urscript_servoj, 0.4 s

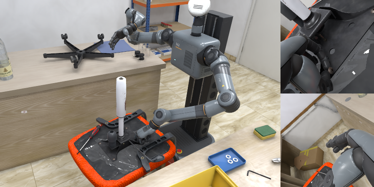R joints 36 66 6 127 -114 84 -62, 513 -141 1109, 49 77 -42, 74 -62 -27, 96, tips 17 -13 122, 29 106 124, 6 107 125, -18 107 121. L joints 37 65 -75 106 19 -40 68, 553 208 617, 1 2 -100, -97 24 0, 0, tips 17 -39 106, 25 -54 108, 6 -44 65, -13 -42 58. Torso joints 509. Camera 1092 1025 1584, -45 -71 -54, -86 52 3
servoj([0.6345, 1.1504, 0.1077, 2.2229, -1.9926, 1.4581, -1.0798]) # right
rq_move(0) # right
set_thumb([0.017, -0.013, 0.122]) # right
set_index([0.029, 0.106, 0.124]) # right
set_middle([0.006, 0.107, 0.125]) # right
set_ring([-0.018, 0.107, 0.121]) # right
servoj([0.6380, 1.1376, -1.3009, 1.8570, 0.3319, -0.6896, 1.1832]) # left
rq_move(255) # left
set_thumb([0.017, -0.039, 0.106]) # left
set_index([0.025, -0.054, 0.108]) # left
set_middle([0.006, -0.044, 0.065]) # left
set_ring([-0.013, -0.042, 0.058]) # left
set_torso([0.509])

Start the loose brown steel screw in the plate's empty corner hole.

servoj([0.6350, 1.1501, 0.1069, 2.2221, -1.9928, 1.4580, -1.0800]) # right
servoj([0.6325, 1.1328, -1.3014, 1.8525, 0.3247, -0.6877, 1.1856]) # left
set_thumb([0.018, -0.041, 0.106]) # left
set_index([0.025, -0.052, 0.107]) # left
set_middle([0.006, -0.044, 0.066]) # left
